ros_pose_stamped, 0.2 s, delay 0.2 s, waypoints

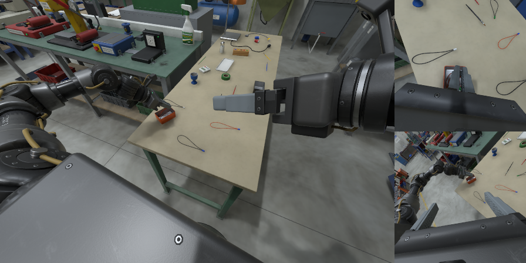R 333 53 400, 28 81 -52, 83 -47 -29, 110. L 547 421 78, 58 -37 -73, -54 -84 0, 6. Camera 118 35 558, 56 29 -77, 46 -89 0
right_pose: {position: {x: 0.3335, y: 0.0532, z: 0.4005}, orientation: {x: -0.786, y: -0.377, z: -0.343, w: 0.349}}
right_gripper: {position: 0.1100}
left_pose: {position: {x: 0.5474, y: 0.4207, z: 0.0779}, orientation: {x: 0.893, y: -0.260, z: 0.353, w: 0.104}}
left_gripper: {position: 0.0057}

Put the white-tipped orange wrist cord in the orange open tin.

right_pose: {position: {x: 0.3333, y: 0.0531, z: 0.4006}, orientation: {x: -0.786, y: -0.377, z: -0.344, w: 0.349}}
left_pose: {position: {x: 0.5355, y: 0.4277, z: 0.0412}, orientation: {x: 0.891, y: -0.263, z: 0.355, w: 0.105}}
left_gripper: {position: 0.0000}
